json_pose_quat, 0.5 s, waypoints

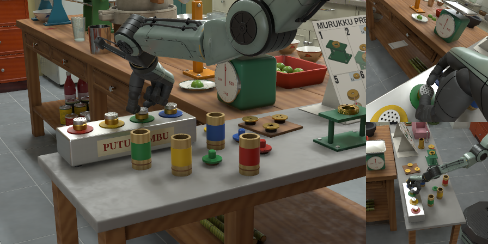R 802 -162 92, 28 3 -96, 13 -99 1, 12, tips 23 34 129, 23 76 131, 8 53 76, -13 51 68. Camera -219 866 520, 62 -72 -30, -76 -65 -2
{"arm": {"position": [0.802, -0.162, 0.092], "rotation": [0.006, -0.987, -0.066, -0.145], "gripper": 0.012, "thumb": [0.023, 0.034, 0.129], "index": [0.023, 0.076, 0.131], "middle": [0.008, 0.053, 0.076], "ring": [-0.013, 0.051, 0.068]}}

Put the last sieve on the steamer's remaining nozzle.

{"arm": {"rotation": [0.006, -0.987, -0.066, -0.144], "gripper": 0.013, "thumb": [0.023, 0.033, 0.129], "index": [0.023, 0.077, 0.131], "middle": [0.008, 0.053, 0.077]}}
